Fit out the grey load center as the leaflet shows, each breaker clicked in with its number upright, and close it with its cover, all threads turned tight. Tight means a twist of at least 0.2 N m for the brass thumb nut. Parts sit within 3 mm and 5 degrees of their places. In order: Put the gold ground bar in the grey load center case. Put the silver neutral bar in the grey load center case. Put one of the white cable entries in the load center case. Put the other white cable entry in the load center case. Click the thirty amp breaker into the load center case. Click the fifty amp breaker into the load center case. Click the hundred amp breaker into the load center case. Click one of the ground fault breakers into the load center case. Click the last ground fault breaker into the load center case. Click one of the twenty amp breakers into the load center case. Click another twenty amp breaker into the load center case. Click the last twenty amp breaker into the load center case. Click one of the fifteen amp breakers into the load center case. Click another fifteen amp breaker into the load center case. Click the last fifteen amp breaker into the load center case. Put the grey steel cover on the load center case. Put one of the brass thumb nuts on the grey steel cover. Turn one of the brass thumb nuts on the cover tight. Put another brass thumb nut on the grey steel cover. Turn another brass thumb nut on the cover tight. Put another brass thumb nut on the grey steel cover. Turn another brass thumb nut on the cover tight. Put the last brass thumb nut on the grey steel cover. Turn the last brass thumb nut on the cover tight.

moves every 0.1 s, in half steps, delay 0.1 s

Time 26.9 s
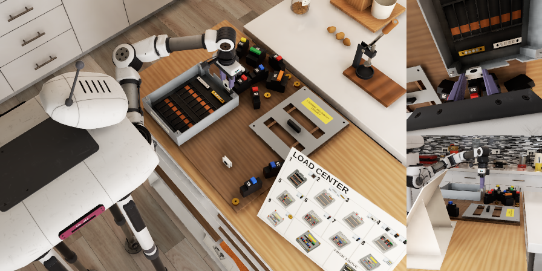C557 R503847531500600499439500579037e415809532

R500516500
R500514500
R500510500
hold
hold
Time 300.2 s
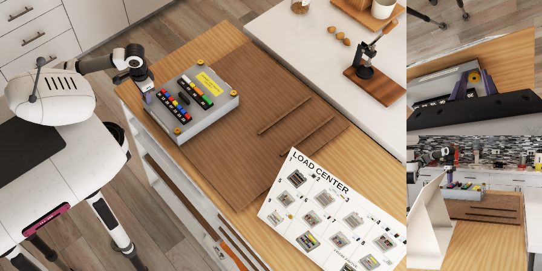C557 R425850518500600499446501584033e339815508

R500498500500402500500
R500500500500376500500e491428457
R500500500500376500500
R500500500498376500500e498456472
R500498500498376500500e498492494
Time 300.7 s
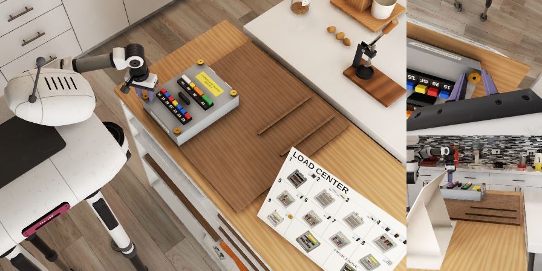C557 R425850518500600499403500523033e337801501

R500500500498376500500e500502500
R502500502500376500500e500502500
R500500500500376500500e500498498
R500500500500378500500e500504502
R500500500498376500500e500508504
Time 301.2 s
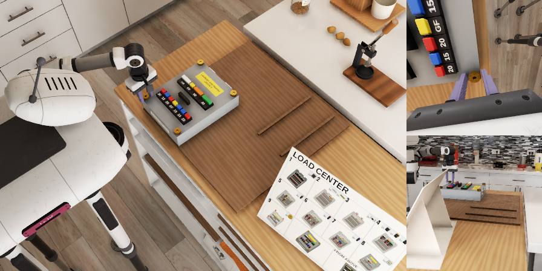C557 R426850518501600499427500432033e337800499

R500500500498376500500e500502500
R500500500500376500500e500492494
R500500500500376502500e500496498
R500500500498376502500e500506504
R500500500498376500500e500500500
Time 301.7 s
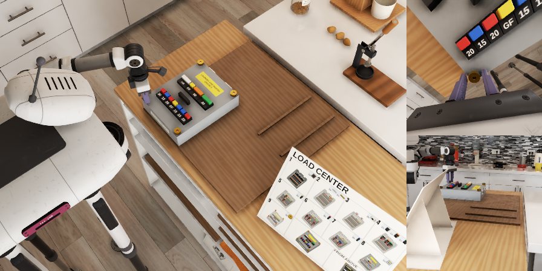C557 R425850518501600499536499407033e337799499

R500500500500376500500e498498498
R500500500500376500500e500502500
R500500500500376502500e500504502
R500500500498376502500e502504504
R500500500498376500500e500496498
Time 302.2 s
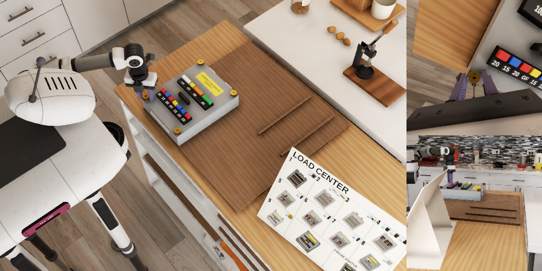C557 R425850518501600499599499489033e337800499

R500500500500376500500e500496498
R500500500500376502500e500502502
R500500500500384502466e502500502
R500500500500424500500
R500500500500468500500e500496498
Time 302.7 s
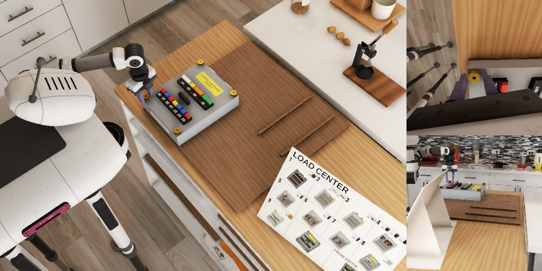C557 R426850518501600499557500582033e337800499

hold
R500500500500508500500
R500500500500550500500
R500500500500594500500
R500500500500618498500e502558532
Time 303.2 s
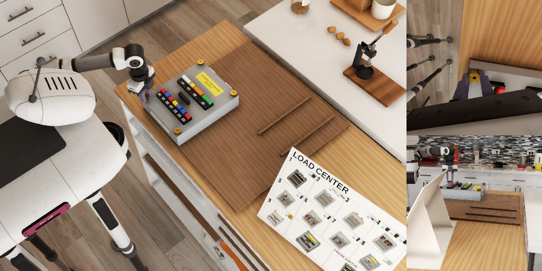C557 R425850518501600499556500583023e337801500

R500500500500624498500e502542522
R500500500500624498500e500514506
R500500500502624498500e500500498
R500500500502624498500e500506502
R500500500500624498500e500506502
